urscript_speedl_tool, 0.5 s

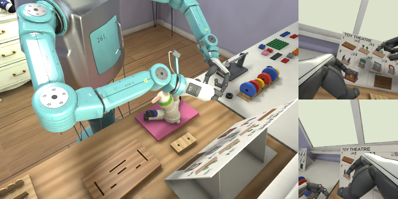R 205 469 543, 56 57 60, 74 0 -68, 27, tips 15 17 125, 15 76 125, 6 43 75. L 250 555 648, -44 57 -69, -85 0 53, 28, tips 16 -17 124, 15 -76 125, 7 -43 74. Base. Camera 1460, -1 68 73, 100 2 0

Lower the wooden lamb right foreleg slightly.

halt
